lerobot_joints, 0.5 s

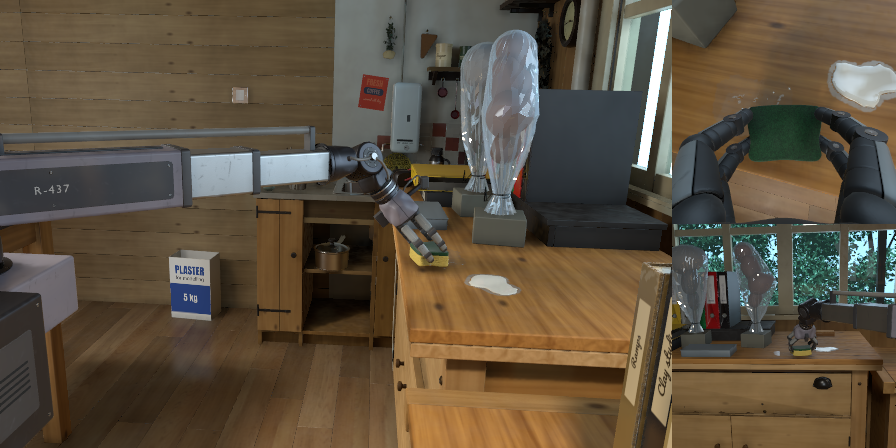R joints 50 111 139 -21 -54 123, 563 -710 43, 16 -63 -76, -97 -24 0, 68, tips 19 -42 147, 18 42 147, -18 43 147, -18 -42 146. Torso joints 812. Camera -643 -578 376, 97 6 -23, 7 -100 2
{"j1.pos": 49.5, "j2.pos": 110.9, "j3.pos": 139.3, "j4.pos": -20.6, "j5.pos": -54.4, "j6.pos": 123.2, "grip.pos": 54, "thumb_x.pos": 18.6, "thumb_y.pos": -42.1, "thumb_z.pos": 147.0, "index_x.pos": 18.4, "index_y.pos": 42.3, "index_z.pos": 146.6, "middle_x.pos": -18.4, "middle_y.pos": 42.8, "middle_z.pos": 146.5, "ring_x.pos": -18.4, "ring_y.pos": -41.5, "ring_z.pos": 146.4, "t1.pos": 812.1}

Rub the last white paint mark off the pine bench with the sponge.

{"j1.pos": 50.2, "j2.pos": 116.9, "j3.pos": 145.2, "j4.pos": -17.4, "j5.pos": -58.5, "j6.pos": 120.6, "grip.pos": 54, "thumb_x.pos": 18.6, "thumb_y.pos": -42.1, "thumb_z.pos": 147.0, "index_x.pos": 18.4, "index_y.pos": 42.5, "index_z.pos": 147.2, "middle_x.pos": -18.4, "middle_y.pos": 35.2, "middle_z.pos": 146.5, "ring_x.pos": -18.4, "ring_y.pos": -34.8, "ring_z.pos": 146.5, "t1.pos": 812.1}
